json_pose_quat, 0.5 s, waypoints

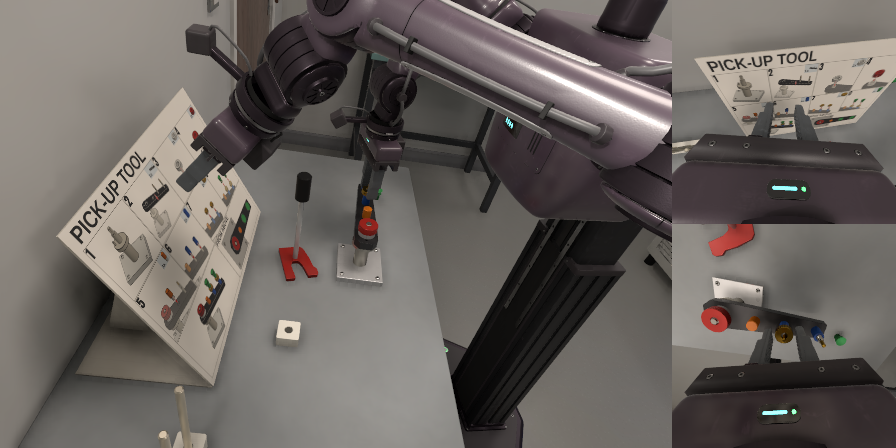R 353 -84 126, 0 -1 -100, 11 -99 1, 33. L 649 142 282, 57 -21 -79, -35 -94 0, 30. Base. Camera 569 608 584, -18 -77 -62, -98 11 14
{"right": {"position": [0.353, -0.084, 0.126], "rotation": [0.003, 0.998, 0.057, 0.000], "gripper": 0.033}, "left": {"position": [0.649, 0.142, 0.282], "rotation": [0.055, 0.932, -0.167, 0.316], "gripper": 0.030}, "base": [0.000, 0.000, 0.000]}

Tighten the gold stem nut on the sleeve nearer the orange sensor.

{"right": {"position": [0.353, -0.085, 0.126], "rotation": [0.001, 0.839, 0.543, 0.000]}, "left": {"position": [0.649, 0.141, 0.282], "rotation": [0.056, 0.930, -0.172, 0.319]}}
